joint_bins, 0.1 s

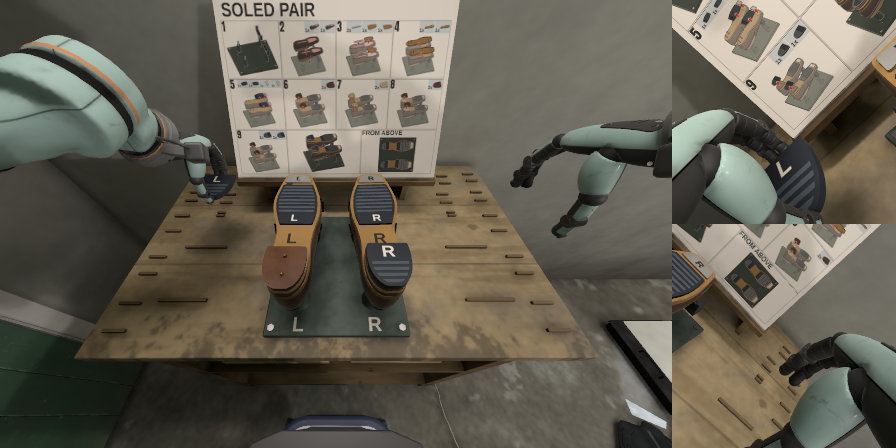R joints 89 96 -29 136 130 -113 104, 429 -243 232, 0 0 -100, 100 0 0, 68, tips 12 -1 105, 18 80 106, 3 79 106. L joints 103 82 -64 123 103 -97 99, 539 210 165, 1 0 -100, -100 -3 -1, 53, tips 12 -8 105, 18 -73 105, 4 -74 105. Torso joints 122. Base. Head 0 33. Camera 237 0 419, 64 0 -77, 0 -100 0

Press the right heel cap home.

128 128 128 128 128 128 128 215 128 128 128 128 128 128 128 128 128 139 124 126 137 139 118 146 122 129 127 128 128 128 128 128 128 128 128 128 128 128 128 128
